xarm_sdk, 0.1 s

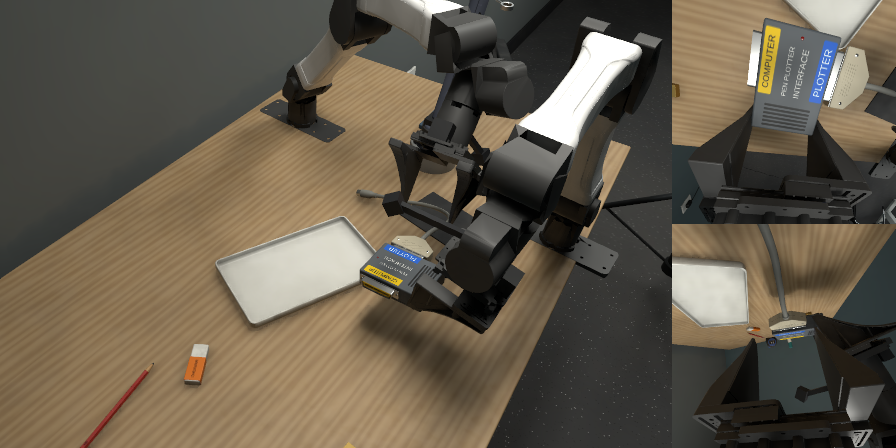R 308 149 151, 70 7 -71, -4 100 5, 75. L 413 213 115, 1 -22 -98, -100 -3 0, 70. Camera 946 428 724, -61 -43 -67, -60 80 4
right.set_servo_cartesian([307.6, 149.0, 151.5, 175.6, 44.2, 179.4])
right.set_gripper_position(850)
left.set_servo_cartesian([413.1, 213.5, 115.2, 180.0, -12.7, -88.2])
left.set_gripper_position(789)

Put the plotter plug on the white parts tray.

right.set_servo_cartesian([327.8, 152.7, 141.6, 174.7, 46.3, 178.0])
left.set_servo_cartesian([413.2, 213.5, 115.1, 179.9, -12.7, -88.2])
left.set_gripper_position(675)
